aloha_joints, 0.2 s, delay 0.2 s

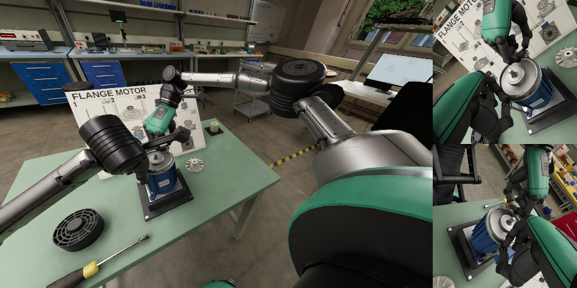R joints -67 146 67 70 144 -83 -95, 523 -131 163, -1 0 -100, -53 85 1, 2, tips 17 33 106, 19 56 108, 6 44 74, -10 40 66, -21 39 60. L joints 69 15 -64 117 30 -112 72, 438 -42 162, 1 1 -100, -100 2 -1, 0, tips 18 -36 107, 18 -59 108, 6 -43 74, -10 -40 66, -21 -39 60. Torso joints 229. Base. Head -33 32. Camera 137 -49 491, 62 -47 -63, -55 -83 8
[1.198, 0.260, -1.113, 2.047, 0.517, -1.947, 1.257, 0.00, 0.018, -0.036, 0.107, 0.018, -0.059, 0.108, 0.006, -0.043, 0.074, -0.010, -0.040, 0.066, -0.021, -0.039, 0.060, -1.169, 2.549, 1.170, 1.226, 2.518, -1.446, -1.661, 0.02, 0.017, 0.033, 0.106, 0.019, 0.056, 0.108, 0.006, 0.044, 0.074, -0.010, 0.040, 0.066, -0.021, 0.039, 0.060, 0.229, 0.000, 0.000, 0.000, -0.584, 0.565]

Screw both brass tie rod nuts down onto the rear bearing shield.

[1.180, 0.375, -1.065, 2.095, 0.661, -1.709, 0.937, 0.00, 0.018, -0.039, 0.103, 0.020, -0.051, 0.104, 0.006, -0.043, 0.071, -0.010, -0.040, 0.063, -0.021, -0.039, 0.058, -1.092, 2.416, 1.110, 1.434, 2.488, -1.167, -1.330, 0.00, 0.018, 0.039, 0.104, 0.020, 0.051, 0.105, 0.006, 0.044, 0.072, -0.010, 0.040, 0.064, -0.021, 0.039, 0.058, 0.229, 0.000, 0.000, 0.000, -0.583, 0.565]
